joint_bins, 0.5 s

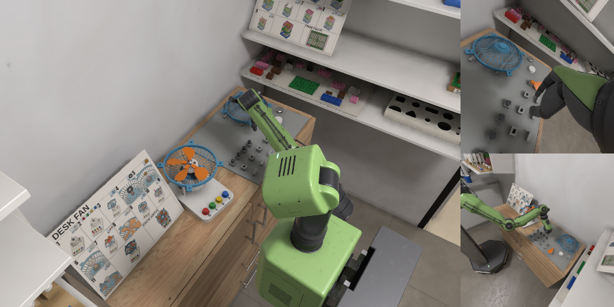R joints 38 41 72 -104 68, 522 -558 959, -1 7 -100, -4 -100 -7, 14, tips 15 26 124, 16 67 125, 6 44 75, -10 41 65. Torso joints 711. Base. Camera -56 418 2041, 40 -54 -74, -80 -60 1

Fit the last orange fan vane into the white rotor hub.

137 146 48 200 145 36 128 128 128 128 128 128 128 128 128 128 128 128 128 128 128 128
